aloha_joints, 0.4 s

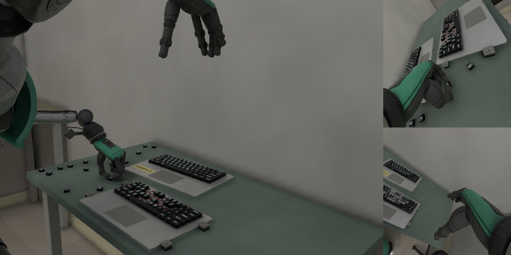R joints 10 123 29 115 113 -72 39, 418 -265 454, 0 0 -100, 100 0 0, 96, tips 15 -12 123, 21 106 124, 4 106 125, -13 107 122, -28 104 102. L joints 43 48 -48 87 85 -59 -47, 513 190 4, 0 -2 -100, -40 92 -2, 4, tips 18 -32 107, 18 -58 109, 6 -44 71, -10 -40 63, -21 -39 57. Torso joints 269. Base. Camera -89 -810 500, 67 69 -26, 72 -69 2
[0.755, 0.837, -0.840, 1.520, 1.487, -1.021, -0.829, 0.04, 0.018, -0.032, 0.107, 0.018, -0.058, 0.109, 0.006, -0.044, 0.071, -0.010, -0.040, 0.063, -0.021, -0.039, 0.057, 0.180, 2.152, 0.511, 2.008, 1.973, -1.258, 0.677, 1.00, 0.015, -0.012, 0.123, 0.021, 0.106, 0.124, 0.004, 0.106, 0.125, -0.013, 0.107, 0.122, -0.028, 0.104, 0.102, 0.269, 0.000, 0.000, 0.000]

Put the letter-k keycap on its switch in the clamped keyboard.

[0.786, 0.816, -0.879, 1.725, 1.187, -0.987, -0.281, 0.01, 0.018, -0.033, 0.105, 0.019, -0.054, 0.107, 0.006, -0.044, 0.070, -0.010, -0.041, 0.062, -0.021, -0.040, 0.056, 0.180, 2.150, 0.510, 2.008, 1.972, -1.258, 0.676, 1.00, 0.015, -0.012, 0.123, 0.021, 0.106, 0.124, 0.004, 0.106, 0.125, -0.013, 0.107, 0.122, -0.028, 0.104, 0.102, 0.269, 0.000, 0.000, 0.000]
